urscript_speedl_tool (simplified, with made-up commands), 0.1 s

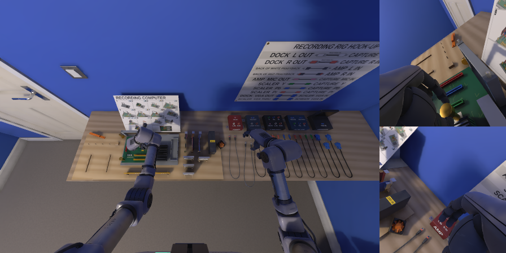R 331 680 212, 0 100 0, -26 0 97, 62, tips 15 8 124, 24 85 125, 5 85 125, -11 40 66, -27 38 59. L -356 841 243, 0 100 0, 99 0 14, 8, tips 15 -30 124, 22 -63 125, 5 -43 67, -12 -41 58, -27 -38 54. Base. Head 0 66. Camera 926, 0 91 41, 100 0 0

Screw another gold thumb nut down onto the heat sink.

right: speedl(in_tool([0.000, 0.000, 0.000, 0.00, 0.00, 0.00]), a=5)
right: rq_move(91)
right: set_thumb([0.000, 0.000, 0.000])
right: set_index([0.000, 0.000, 0.000])
right: set_middle([0.000, 0.000, 0.000])
right: set_ring([0.000, 0.000, 0.000])
right: set_little([0.000, 0.000, 0.000])
left: speedl(in_tool([0.000, -0.003, 0.000, -0.01, 0.01, 0.34]), a=5)
left: rq_move(255)
left: set_thumb([0.000, 0.000, 0.000])
left: set_index([0.000, 0.000, 0.000])
left: set_middle([0.000, 0.000, -0.014])
left: set_ring([0.000, 0.000, 0.000])
left: set_little([0.000, 0.000, 0.000])
set_base([0.000, 0.000, 0.00])
set_head([0.00, 0.00])
